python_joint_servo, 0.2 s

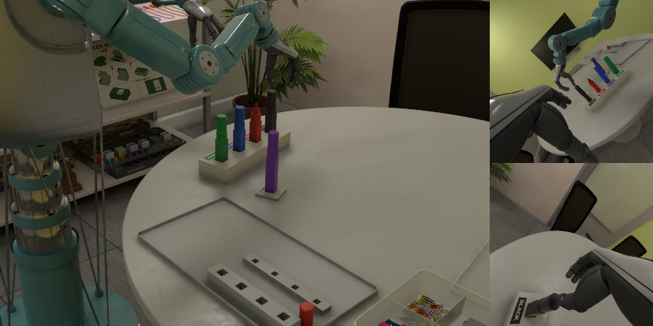R joints 52 13 -33 73 11 -79 38, 640 -186 186, -1 0 -100, 98 -20 -1, 34, tips 16 23 125, 21 71 125, 4 72 125. L joints 68 23 -52 56 100 -69 -65, 592 103 234, 4 -26 -97, -17 95 -26, 96, tips 15 12 123, 21 -106 124, 4 -106 125. Torso joints 353. Base. Camera -444 -1375 747, 56 69 -45, 78 -62 2
right.servo_j([0.913, 0.221, -0.572, 1.270, 0.188, -1.382, 0.657])
right.gripper.move(0.034)
right.move_thumb(0.016, 0.023, 0.125)
right.move_index(0.021, 0.071, 0.125)
right.move_middle(0.004, 0.072, 0.125)
left.servo_j([1.182, 0.408, -0.912, 0.978, 1.754, -1.201, -1.126])
left.gripper.move(0.096)
left.move_thumb(0.015, 0.012, 0.123)
left.move_index(0.021, -0.106, 0.124)
left.move_middle(0.004, -0.106, 0.125)
torso.move(0.353)
base.move(0.000, 0.000, 0.000)

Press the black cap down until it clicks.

right.servo_j([0.905, 0.219, -0.575, 1.255, 0.181, -1.358, 0.659])
right.gripper.move(0.035)
right.move_thumb(0.016, 0.022, 0.125)
right.move_middle(0.004, 0.071, 0.125)
left.servo_j([1.182, 0.407, -0.911, 0.975, 1.755, -1.202, -1.128])
